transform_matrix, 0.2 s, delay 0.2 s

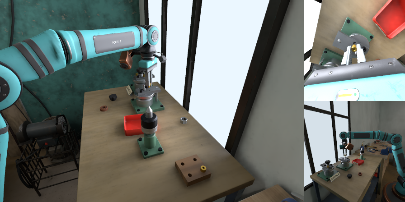R 513 632 130, 0 0 -100, -35 -94 0, 15. Camera 602 -98 437, -9 87 -49, 100 9 -1
matrix: 0.938 -0.346 -0.001 0.513 -0.346 -0.938 -0.003 0.632 0.000 0.003 -1.000 0.130; gripper: 0.015

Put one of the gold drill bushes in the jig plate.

matrix: 0.938 -0.346 -0.001 0.512 -0.346 -0.938 -0.003 0.631 0.000 0.004 -1.000 0.112; gripper: 0.000
